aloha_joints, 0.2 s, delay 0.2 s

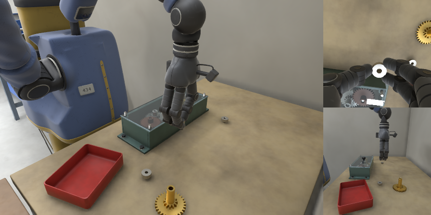R joints 146 20 -126 105 -65 47 -107, 688 -72 961, -1 0 -100, 9 -100 0, 16, tips 0 -19 176, 15 20 178, -15 20 177. Torso joints 353. Base. Camera 1000 -501 1283, -58 65 -48, 74 67 0
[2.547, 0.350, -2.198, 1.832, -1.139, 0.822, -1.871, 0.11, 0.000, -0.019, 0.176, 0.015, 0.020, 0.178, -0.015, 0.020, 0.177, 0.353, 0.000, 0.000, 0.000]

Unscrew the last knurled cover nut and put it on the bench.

[2.420, 0.316, -2.166, 1.718, -1.185, 0.748, -1.171, 0.01, 0.000, -0.009, 0.172, 0.015, 0.012, 0.175, -0.015, 0.012, 0.175, 0.353, 0.000, 0.000, 0.000]
